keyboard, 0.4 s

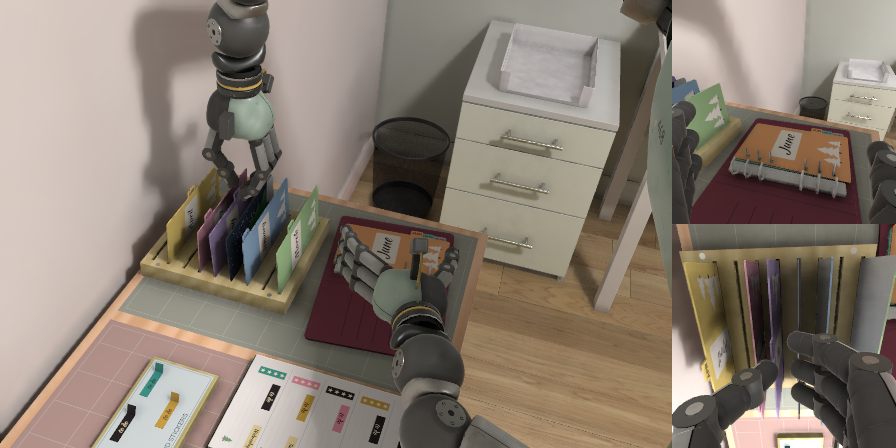R -103 608 833, -1 100 -1, 96 1 -26, 9, tips 0 -14 144, 23 12 147, 0 12 146, -23 12 147. L 121 637 721, -5 15 99, 100 8 4, 126, tips 0 76 145, 23 -74 147, 0 -74 147, -23 -74 147. Base. Camera 747, 4 63 77, 100 -6 0

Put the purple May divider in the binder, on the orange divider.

R> a3 f4 s1 e2 l1 x1
